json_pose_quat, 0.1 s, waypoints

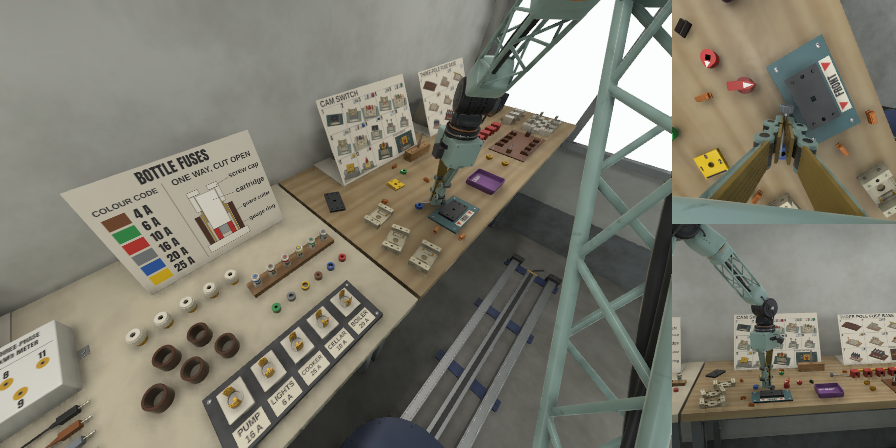R 803 138 38, 0 0 -100, -90 -44 0, 5. Base. Camera 55 238 602, 65 24 -72, 35 -94 0
{"arm": {"position": [0.803, 0.138, 0.038], "rotation": [0.002, 0.849, -0.529, -0.001], "gripper": 0.005}, "base": [0.000, 0.000, 0.000]}

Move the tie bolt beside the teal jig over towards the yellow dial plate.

{"arm": {"position": [0.803, 0.138, 0.037], "rotation": [0.001, 0.849, -0.529, 0.000], "gripper": 0.000}}
